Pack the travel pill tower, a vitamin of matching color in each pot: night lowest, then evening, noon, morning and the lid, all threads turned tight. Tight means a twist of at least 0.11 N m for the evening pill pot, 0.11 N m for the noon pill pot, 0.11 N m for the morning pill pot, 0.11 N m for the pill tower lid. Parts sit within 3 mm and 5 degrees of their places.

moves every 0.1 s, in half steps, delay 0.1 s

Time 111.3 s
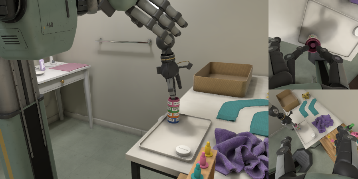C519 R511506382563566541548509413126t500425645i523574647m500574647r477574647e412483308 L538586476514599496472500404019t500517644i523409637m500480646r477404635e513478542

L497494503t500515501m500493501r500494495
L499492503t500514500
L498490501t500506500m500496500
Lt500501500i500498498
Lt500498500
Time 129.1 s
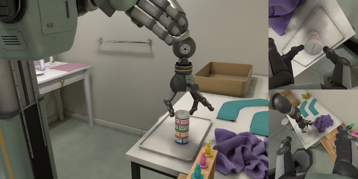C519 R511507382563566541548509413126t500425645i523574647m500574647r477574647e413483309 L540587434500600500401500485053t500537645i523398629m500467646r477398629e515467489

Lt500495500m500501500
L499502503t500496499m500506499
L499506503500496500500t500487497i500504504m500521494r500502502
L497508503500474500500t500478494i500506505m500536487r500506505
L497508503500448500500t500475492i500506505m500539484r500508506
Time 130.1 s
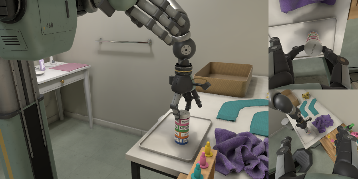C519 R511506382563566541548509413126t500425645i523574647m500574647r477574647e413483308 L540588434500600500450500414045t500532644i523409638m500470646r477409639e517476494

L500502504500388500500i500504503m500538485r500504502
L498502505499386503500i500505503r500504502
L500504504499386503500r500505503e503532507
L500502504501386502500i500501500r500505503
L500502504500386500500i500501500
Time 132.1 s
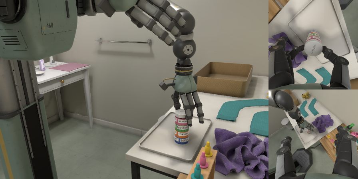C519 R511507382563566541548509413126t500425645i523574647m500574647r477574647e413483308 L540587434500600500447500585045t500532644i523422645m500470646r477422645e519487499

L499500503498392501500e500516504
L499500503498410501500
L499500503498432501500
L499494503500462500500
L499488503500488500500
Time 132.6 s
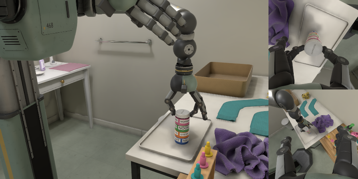C519 R511506382563566541548509413126t500425645i523574647m500574647r477574647e413484309 L540587434500600500402500519045t500532644i523422645m500470646r477422645e519491500

L499482503499498498500e503488497
L499482503e501480497
L497486503e502480495
L497490503e502484495
L498494501e500492494
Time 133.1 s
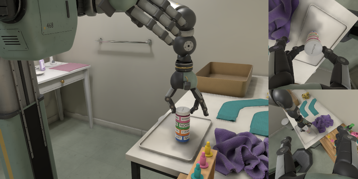C519 R511506382563566541548509413126t500425645i523574647m500574647r477574647e413483308 L540584435500600500401500516045t500532644i523422645m500470646r477422645e519486501

Le500496494
hold
hold
hold
L499502503
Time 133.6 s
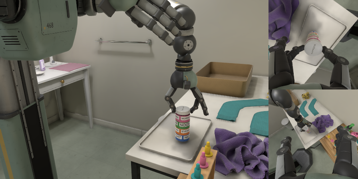C519 R511507382563566541548509413126t500425645i523574647m500574647r477574647e413483308 L540584434500600500401500516045t500532644i523422645m500470646r477422645e519486500

L499506503
L497508503
L497506503
L499504503
L499502503
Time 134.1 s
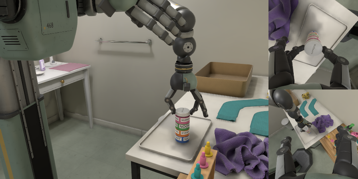C519 R511507382563566541548509413126t500425645i523574647m500574647r477574647e413483308 L540586435500600500401500516045t500532644i523422645m500470646r477422645e519487500

hold
hold
hold
Lt500487497m500521495
L497498503t500501500m500501500
Lm500499500
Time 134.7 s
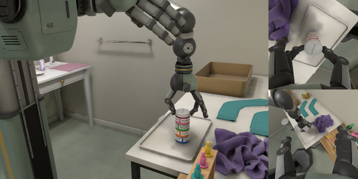C519 R511507382563566541548509413126t500425645i523574647m500574647r477574647e413483308 L540586435500600500401500516046t500533644i523422645m500469646r477422645e519487500

L497496503t500501500
hold
L499496503500504500500t500501500m500500499
L499496503500526500500t500505500i500498499m500496500r500498499
L499496503500554500500t500508500i500487493m500493500r500488494
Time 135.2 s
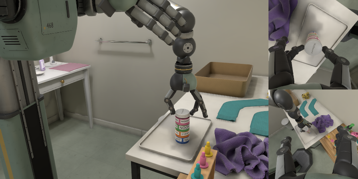C519 R511507382563566541548509413126t500425645i523574647m500574647r477574647e413483308 L540586435500600500403500524051t500535645i523422645m500466646r477422645e519487500

L498498501499584498500t500507500i500484491r500486492
L498500501501604497500t500503500i500484490m500496500r500486492e500472487
L496500501501612497500i500487491m500499500r500487491
L496498501501612497500i500490492r500489492
L497498503500614500500r500492493e495472481
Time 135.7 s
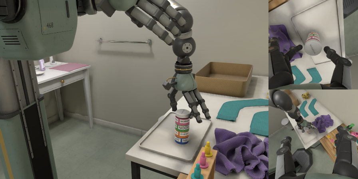C519 R511507382563566541548509413126t500425645i523574647m500574647r477574647e413483308 L540586434501600500463500593062t500541644i523401632m500461646r477403634e518480498

L499498503500614500500i500497497r500495496
L499498503499614498500e493468481
L497498503499610498500i500497498
L497498503501594497500
L499498503501568497500i500496496e499502492
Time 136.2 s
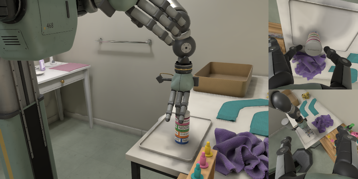C519 R511507382563566541548509413126t500425645i523574647m500574647r477574647e413484308 L540586435500600500559500581062t500541644i523400631m500461646r477397629e517472494

L498498501500538500500i500498498
hold
hold
hold
L497498503
hold
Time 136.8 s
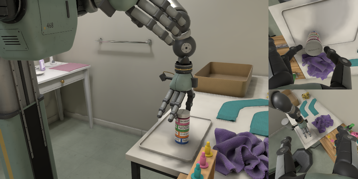C519 R511507382563566541548509413126t500425645i523574647m500574647r477574647e413483308 L540586434500600500572500570062t500541644i523398629m500461646r477398629e517473494

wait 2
Lt500497500m500503500
Lt500495500m500505500
hold
Lt500495500m500505500
Lt500495500m500505500
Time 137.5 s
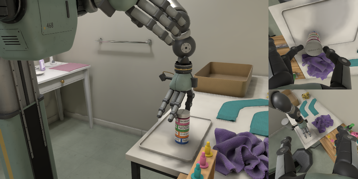C519 R511507382563566541548509413126t500425645i523574647m500574647r477574647e413483309 L540586435500600500571500570055t500537645i523398629m500465646r477398629e517472494

Lm500505500
Lt500496500m500505500
Lt500496500m500506499
Lt500486497i500504504m500521494r500503502
Lt500477493i500506505m500534487r500506505
L499500503t500474492i500506505m500537485r500507505
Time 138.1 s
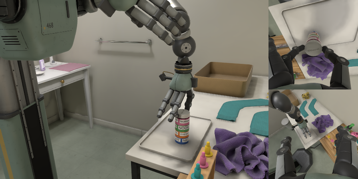C519 R511507382563566541548509413126t500425645i523574647m500574647r477574647e413483308 L540586435500600500571500570046t500533645i523399630m500470646r477399631e517473494

L499502503t500473491i500506505m500537485r500506505
L499506503i500506505r500506505
L498508501t500474492i500507505r500507504
L498508501500486500500m500538485r500507505
L498508501500460500500
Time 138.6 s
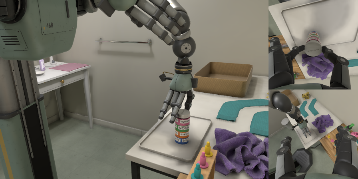C519 R511506382563566541548509413126t500425645i523574647m500574647r477574647e413483308 L540586435500600500571500571045t500532644i523409638m500470646r477409638e517473494

L499508503500432500500i500504503r500507504
L497508503499406503500i500505503r500505503e505532507
L499508503499390503500e505536509
L499508503499384503500i500501500r500503502e504538511
Re503502501 L499506503501384502500i500501500e505540507
